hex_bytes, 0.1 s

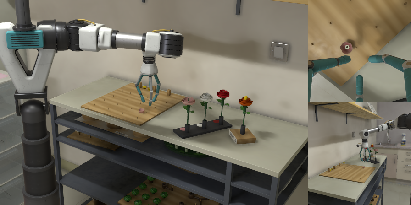R -16 843 2029, 1 100 0, 94 -1 -35, 43, tips 0 -28 199, 24 14 200, -24 14 200. Base. Camera 927, 0 39 92, 100 -1 0

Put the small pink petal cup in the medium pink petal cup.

81979B8517F67EE7E0C0C800800800800800800800800800800800800
